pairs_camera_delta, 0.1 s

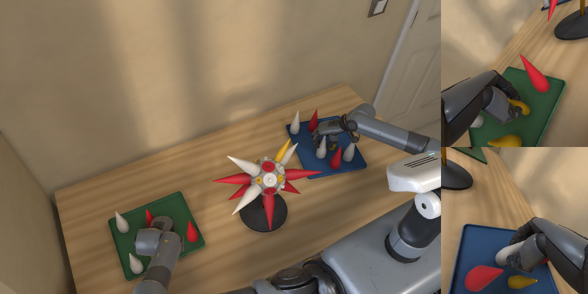R 409 -8 1506, 3 63 77, -92 -27 26, 20, tips 16 28 123, 25 64 125, 6 65 124, -13 40 63. L -176 309 1290, 4 62 78, -4 78 -62, 10, tips 17 -31 123, 25 -58 125, 6 -57 125, -13 -40 64. Base. Camera 1253, -3 -62 -78

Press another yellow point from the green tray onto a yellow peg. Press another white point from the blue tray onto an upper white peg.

R: position x=+0 y=-1 z=+0 grip=-15 thumb thumb_x=+3 thumb_y=+20 thumb_z=-6 index index_x=-1 index_y=-11 index_z=-3 middle middle_x=+0 middle_y=-11 middle_z=-4 ring ring_x=+0 ring_y=+0 ring_z=-2 | L: position x=+0 y=-1 z=-1 grip=-10 thumb thumb_x=+2 thumb_y=-20 thumb_z=-7 index index_x=-1 index_y=+12 index_z=-4 middle middle_x=+0 middle_y=+12 middle_z=-6 ring ring_x=+0 ring_y=+0 ring_z=-2
